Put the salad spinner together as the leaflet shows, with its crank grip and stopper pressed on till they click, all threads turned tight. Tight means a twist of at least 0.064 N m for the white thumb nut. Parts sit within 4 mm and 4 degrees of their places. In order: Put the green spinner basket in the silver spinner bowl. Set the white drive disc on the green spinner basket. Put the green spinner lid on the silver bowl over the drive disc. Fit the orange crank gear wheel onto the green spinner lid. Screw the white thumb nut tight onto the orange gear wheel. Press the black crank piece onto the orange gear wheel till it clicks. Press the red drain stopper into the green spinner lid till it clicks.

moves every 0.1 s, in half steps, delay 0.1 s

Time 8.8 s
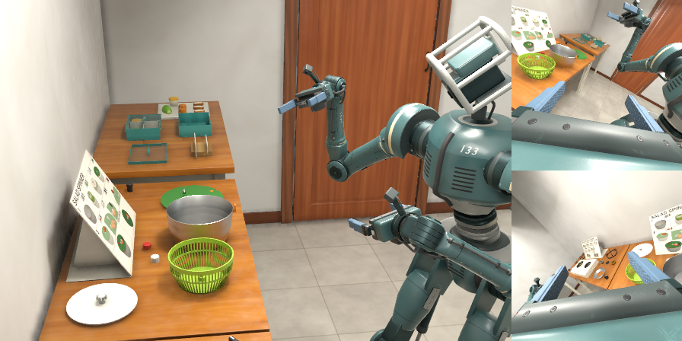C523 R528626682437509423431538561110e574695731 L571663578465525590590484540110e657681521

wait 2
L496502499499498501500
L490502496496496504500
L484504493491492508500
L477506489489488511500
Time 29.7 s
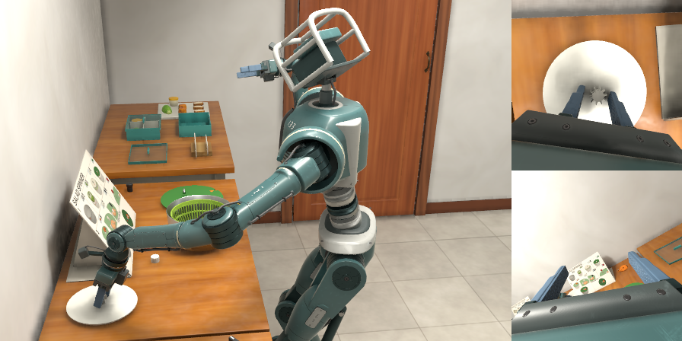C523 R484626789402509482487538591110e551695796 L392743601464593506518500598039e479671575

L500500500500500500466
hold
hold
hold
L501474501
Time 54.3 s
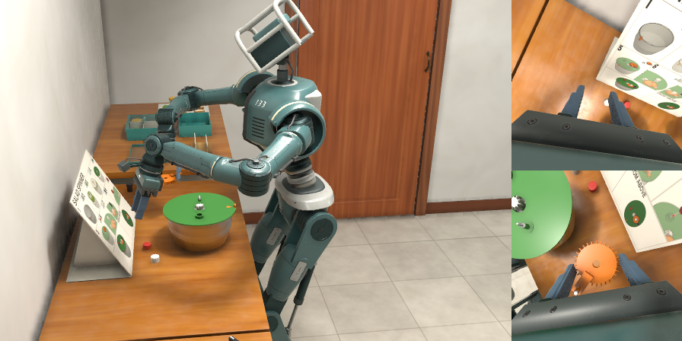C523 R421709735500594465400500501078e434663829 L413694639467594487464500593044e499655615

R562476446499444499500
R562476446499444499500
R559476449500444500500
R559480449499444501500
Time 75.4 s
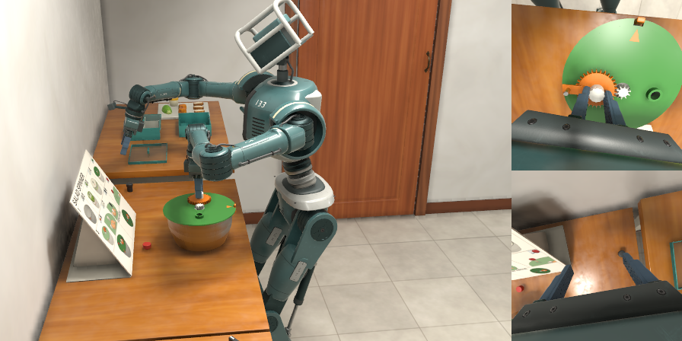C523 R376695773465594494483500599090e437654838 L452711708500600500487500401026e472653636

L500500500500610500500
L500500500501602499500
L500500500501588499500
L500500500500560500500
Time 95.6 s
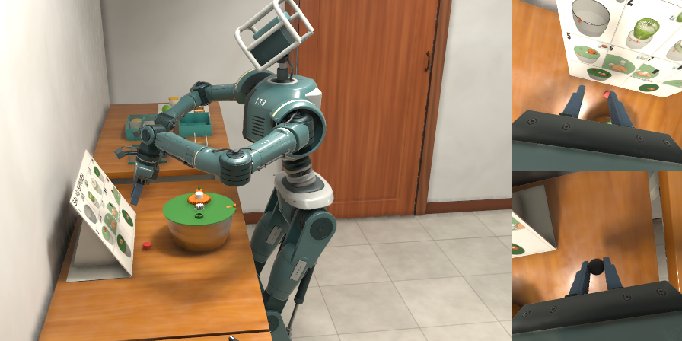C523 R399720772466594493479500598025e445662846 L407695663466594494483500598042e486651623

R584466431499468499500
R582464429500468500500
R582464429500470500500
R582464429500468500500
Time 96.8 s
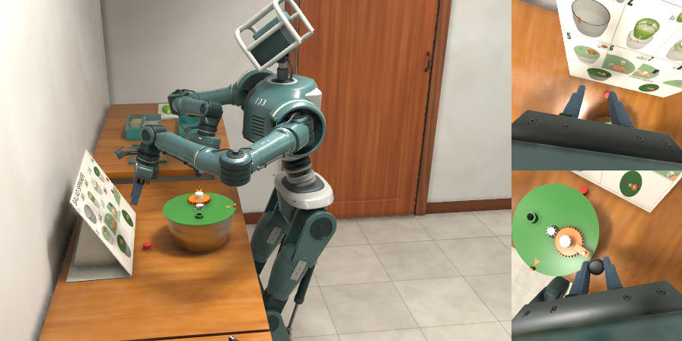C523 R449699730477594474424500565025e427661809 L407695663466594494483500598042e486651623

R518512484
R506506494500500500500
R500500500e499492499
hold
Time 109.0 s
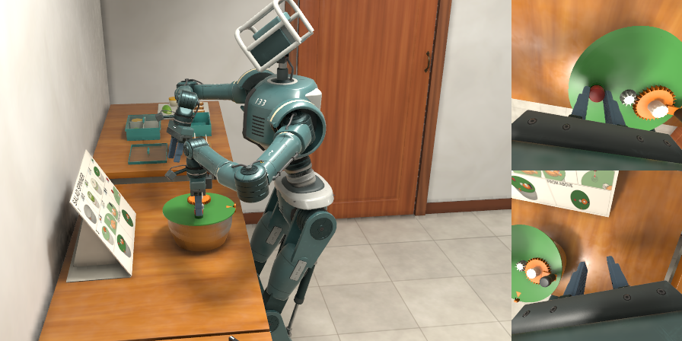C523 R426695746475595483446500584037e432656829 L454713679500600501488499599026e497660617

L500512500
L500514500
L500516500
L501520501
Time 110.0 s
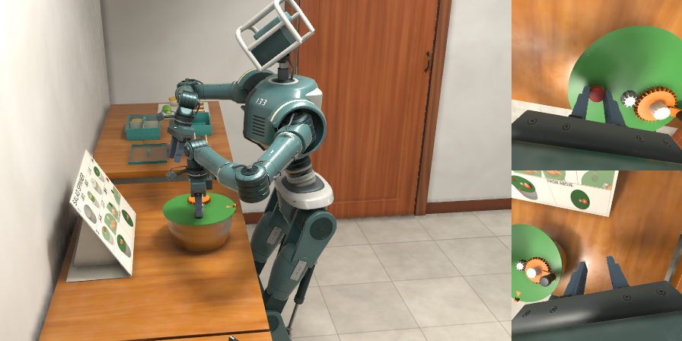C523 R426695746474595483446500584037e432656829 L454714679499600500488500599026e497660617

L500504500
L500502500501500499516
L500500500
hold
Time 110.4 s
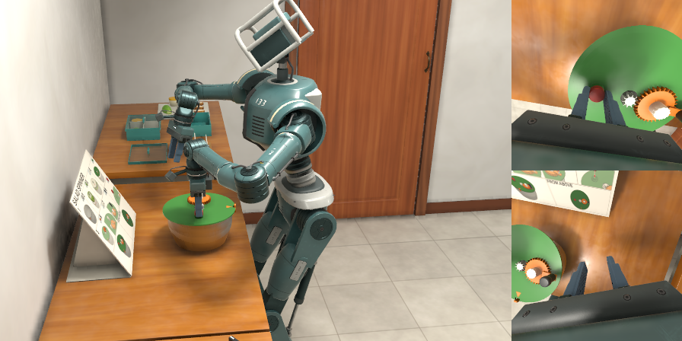C523 R426695746475595483446500584037e432656829 L454714679500600500488500599031e497661617

hold
hold
hold
L500482500
L500460500
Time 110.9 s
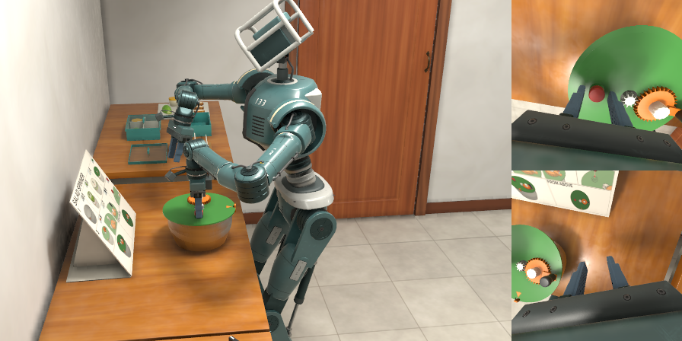C523 R426694746475595483446500584037e432655829 L454714679500600501488499599042e497660617

L499436501500502500500
L499422501e489460500
L499414501500504500500
L500418500500504500500
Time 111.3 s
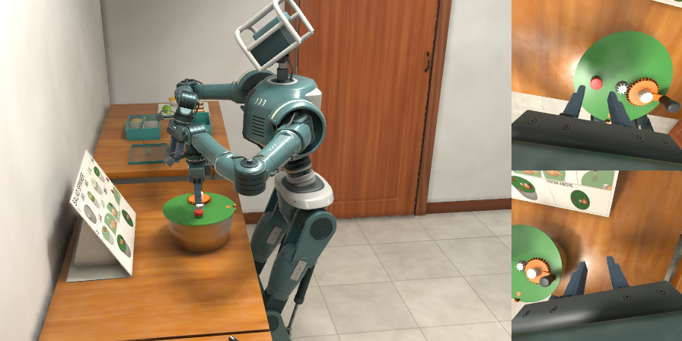C523 R426694746475595483446500584037e432655829 L454702679500600501489499599042e496655617

L500434500
L500452500499502499500
L500476500
hold
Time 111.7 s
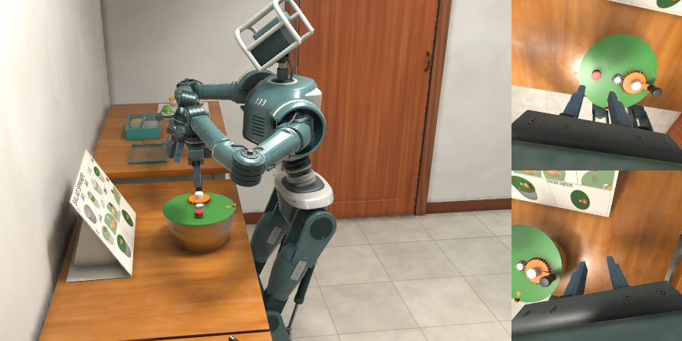C523 R426695746475595483446500584037e432655829 L454686679500600500492500600042e494648617

L500500500
hold
hold
hold
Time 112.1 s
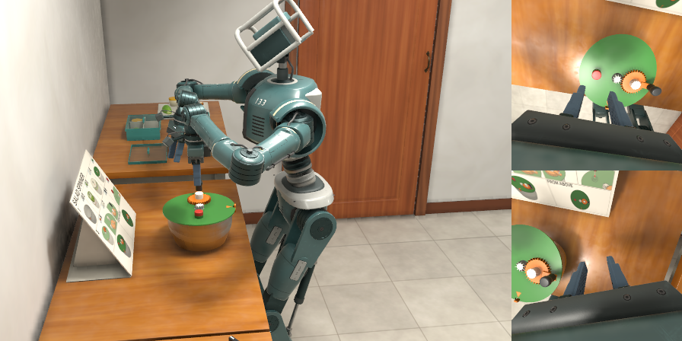C523 R426695746475595483446500584037e432655829 L454686679501600500492500600042e493648617

hold
hold
hold
hold
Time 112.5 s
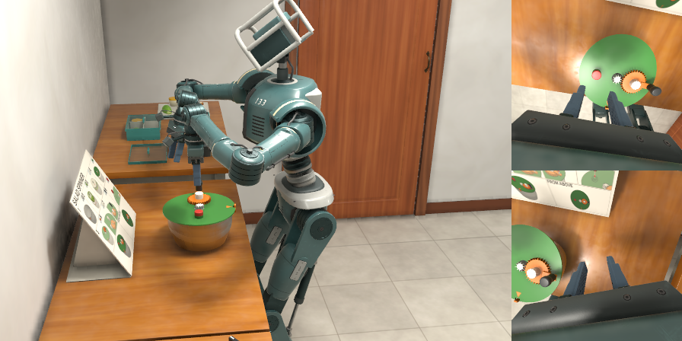C523 R426695746475595483446500584037e432655829 L454686679501600500492500600042e493648617

done
